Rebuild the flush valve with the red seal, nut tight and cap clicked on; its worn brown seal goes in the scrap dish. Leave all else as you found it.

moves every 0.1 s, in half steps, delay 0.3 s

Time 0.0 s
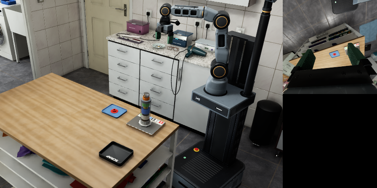C529 R541653701499600500566501425094e623613682

hold
B500500497
B500500491
B500500481
B500500471
B500500461
R500500502 B500500452
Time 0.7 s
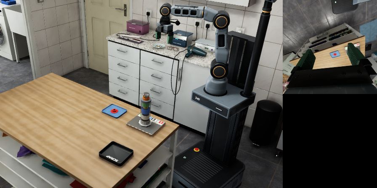C529 R541653703499600500565501424094e623613683

B500500445
B500500439
B500500433
B500500427
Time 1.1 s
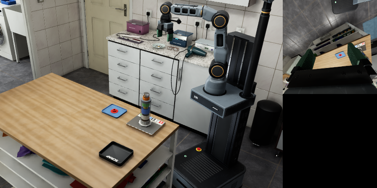C529 R544653715499600501556501417094e622613685

B500500422
R502500500 B500500418
B500500416
B500500416
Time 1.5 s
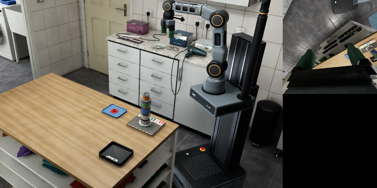C529 R550653734499600501538501408094e622613689

B500500416
B500500416
R500500502 B500500419
B500500422
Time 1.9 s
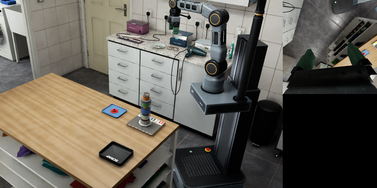C529 R564653755500600501515501401094e622613694

B500500427
B500500433
B500500439
B500500446
